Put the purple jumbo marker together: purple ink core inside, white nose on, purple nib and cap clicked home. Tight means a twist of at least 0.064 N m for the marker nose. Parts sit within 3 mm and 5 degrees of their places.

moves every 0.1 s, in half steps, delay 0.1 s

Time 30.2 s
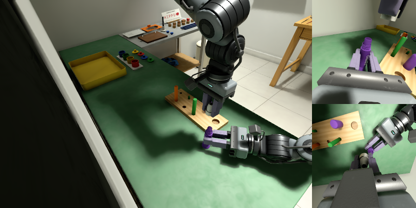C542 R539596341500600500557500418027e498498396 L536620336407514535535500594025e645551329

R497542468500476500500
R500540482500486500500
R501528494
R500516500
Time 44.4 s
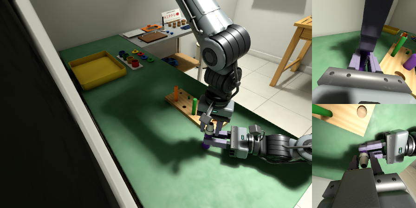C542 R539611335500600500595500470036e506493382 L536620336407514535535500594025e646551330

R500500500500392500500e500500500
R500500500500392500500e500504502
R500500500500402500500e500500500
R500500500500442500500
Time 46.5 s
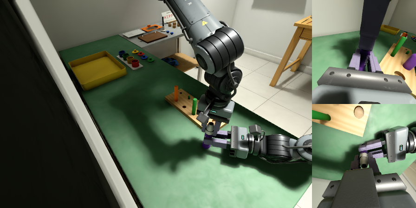C542 R539611335500600500583500444027e506507391 L536620336407514535535500594025e646551330

R502500500500608500500
R502500500500608500500
R502500500500608498500e510526517
R500500498500608498500
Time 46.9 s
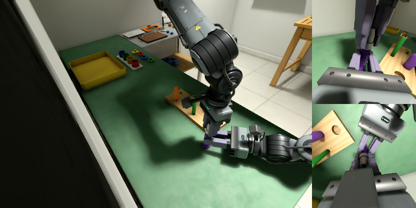C542 R539611335499600500515500401027e508515396 L536620336407513535535500594025e646551329

R500500498500606500500
R502500500500606500500
R502500500500608500500e509516511
R500500500500608500500e506508505
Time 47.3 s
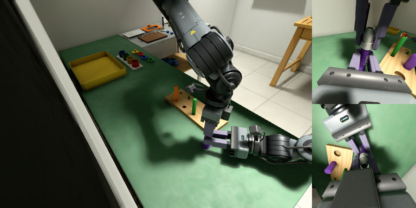C542 R539611335500600500438500421027e511521400 L536620336407513535535500594025e645551329

R500500498500608500500e502502502
R500500498500608500500e502502502
R500500498500608500500e500502502
R500500500500608500500e498500502
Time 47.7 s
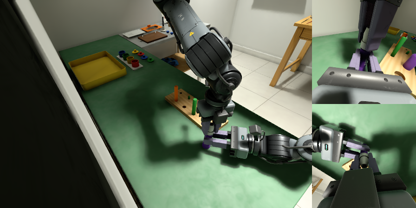C542 R539611335500600500400500492027e512522400 L536620336407514535535500594025e645551329

R500500500500608500500e502504504
R500500500500608500500
R500500500500606500500
R500500500500596500500
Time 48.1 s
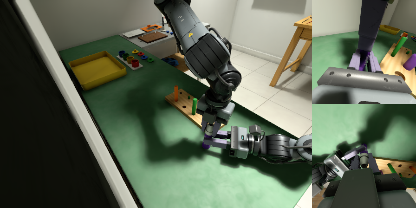C542 R539611335500600500426500568027e514524401 L536620336407514535535500594025e645551330

R500500498500586500500
R500500498500568500510e531532515
R500500500500536500509
hold
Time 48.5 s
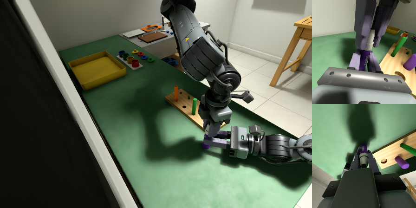C542 R539611335500600500482500598027e519530404 L536620336407514535535500594025e645551329

hold
hold
hold
R500500500500484500500
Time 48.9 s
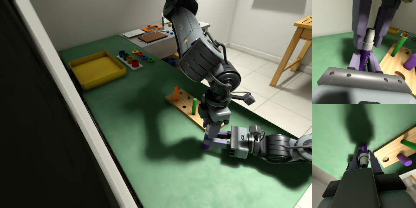C542 R539611335500600500486500599036e520531405 L536620336407514535535500594025e646551330

R500500500500442500500
R500500500500406500500
R500500500500392500500e467466485
R502498500500392500500e457446473
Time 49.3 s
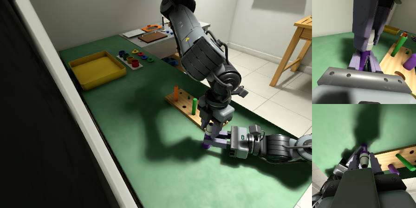C542 R539611335500600500440500580036e518528403 L536620336407514535535500594025e646551330

R500498500500392500500e463446472
R500500502500392500500
R502500502500392500500
R500500500500392500500
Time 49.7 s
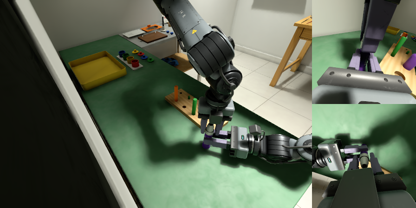C542 R539611335500600500401500510036e510518398 L536620336407514535535500594025e646551330

R498500498500392500500e486464476
R500500500500394500500
R500498502500394500500
R502500502502392500500
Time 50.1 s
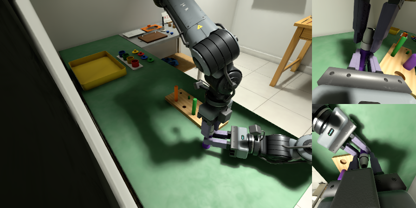C542 R539611335500600500424500435036e507511394 L536620336407514535535500594025e645551329

R500500500502392500500
R500500500500392500500
R500500500500392500500
R500500500500392500500
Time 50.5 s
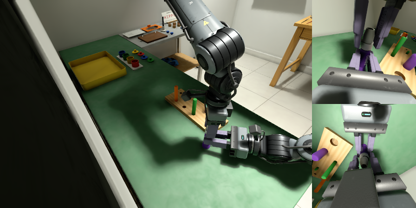C542 R539611335500600500497500400036e506505389 L536620336407514535535500594025e645551329

R500500500500392500500
R500500500500392500500
R502498500500394500500
R500498502500394500500e502476484
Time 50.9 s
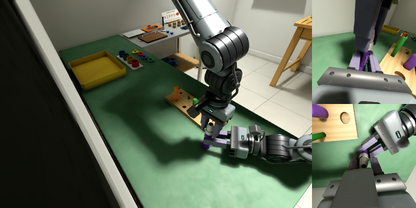C542 R539611335500600500571500430036e506497384 L536620336407514535535500594025e645551329

R500500502500392500500e503488488
R500500500500392500500e500496496
R500500500500392500500e500500500
R500500500500392500500e500498498
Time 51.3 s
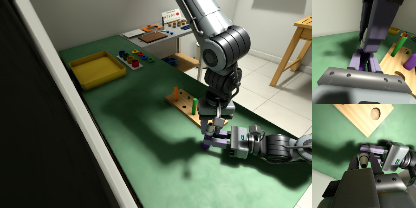C542 R539611335500600500600500504036e506494381 L536620336407514535535500594025e646551330

R500500500500392500500e500500500
R500500500500410500500e500508504
R500500500500452500500
hold
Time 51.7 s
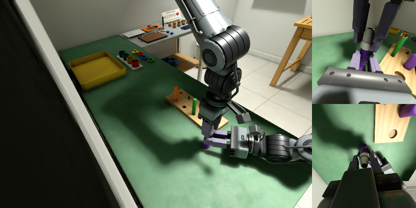C542 R539611335500600500573500568036e506494382 L536620336407514535535500594025e645551330

R500500500500498500500
R500500502500500500488
hold
R500500500
hold
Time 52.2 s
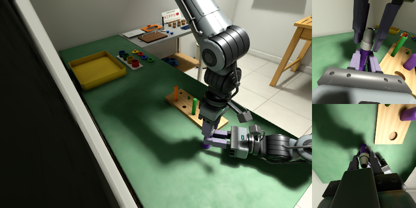C542 R539611335500600500571500570035e506494382 L536620336407514535535500594025e646551330

hold
hold
R500500500500500500496
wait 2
R500500500500544500500
R500500500500586500500
R500500500500600500500
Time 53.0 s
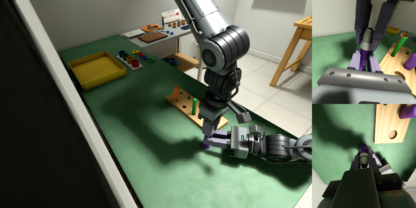C542 R539611335500600500580500560027e506495383 L536620336407514535535500594025e645551330

R500502500500602500500
R500502498500604500500
R500502500500602500500
R500502500500602500500
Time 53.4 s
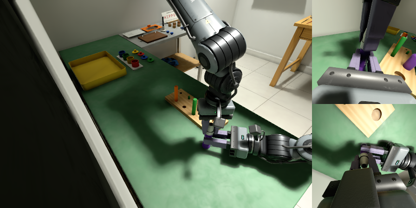C542 R539611335500600500599500487027e506503388 L536620336407514535535500594025e645551329

R500502500500602500500
R500502500498602500500
R500502500498602500500
R500502500500602500500
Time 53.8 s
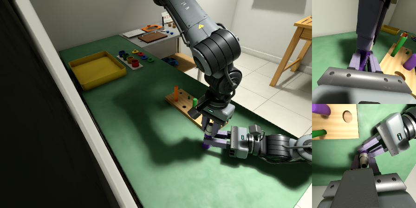C542 R539611335500600500561500421027e507511394 L536620336407514535535500594025e645551330

R502502500500602500500
R502502500500602500500
R500502500500602498500
R500502500500604498500
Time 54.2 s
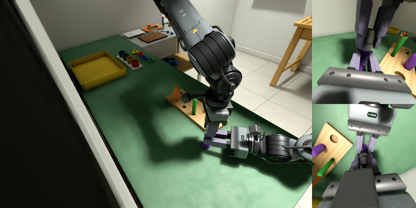C542 R539611335500600500488500401027e510518398 L536620336407514535535500594025e645551329

R502502500500602500500
R502502500500602500500e509512507
R500502500500602500500e504504502
R500502500500602500500e500500498
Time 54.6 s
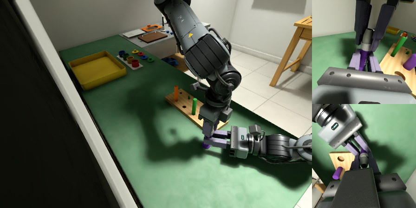C542 R539612335500600500421500438027e513523401 L536620336407513535535500594025e645551329

R500502500500602500500e500502500
R500502500500602500500e502502500
R500502500500604500500e500500500
R500502500500604500500e502504500
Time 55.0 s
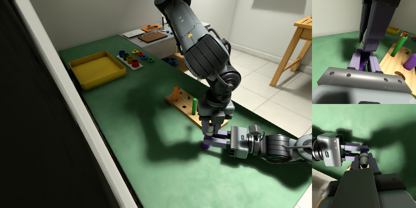C542 R539612335500600500401500511027e513523401 L536620336407514535535500594025e645551329

R500502500500602500500
R502502500500602500500
R502502500500598500512
R502502500500560500500
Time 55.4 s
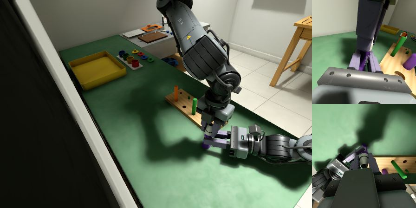C542 R539612335500600500437500578028e515526403 L536620336407514535536500593025e645551329

R502500500500520500500
hold
hold
hold
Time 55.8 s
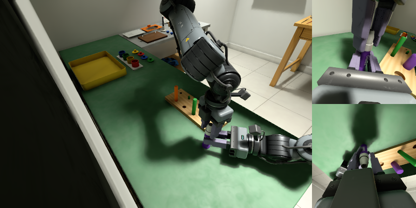C542 R539612335500600500460500592040e517528403 L536620336407514535535500594025e646551329

hold
hold
R500486500
R500468500498500500500e486488499
R497448508496500500500e467474509
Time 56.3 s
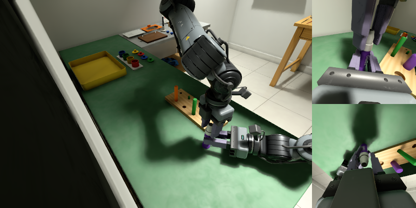C542 R539610335500600500460500592040e517528403 L536620336407514535535500594025e646551330

R495438524492502497500e447462527
R491446547483504494500e442474574
R489464567477506494500
R488478573475516491500
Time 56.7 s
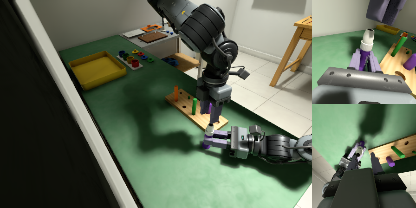C542 R538598342502599490462510592040e507522412 L536620336407514535535500594025e645551329

R487486567477524488500
R485490563479528488500
R484494561481530488500
R484496559483532486500
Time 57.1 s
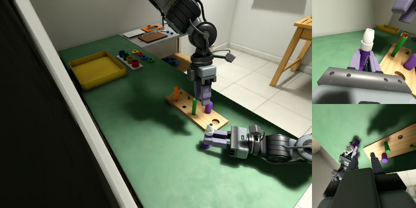C542 R535594357506596472481528594040e504522442 L536620336407514535535500594025e645551329

R484498557486532484479
R482500554486532484500
R482502554486532482500
R482504556486532482500e517450588
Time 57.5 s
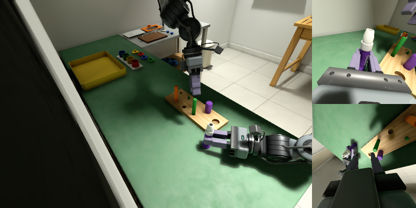C542 R531594369508591460508540592040e507516467 L536620336407514535535500594025e645551329

R482506556488532481500
R480508556488532481500
R480510554488530481500
R480512556490530479500
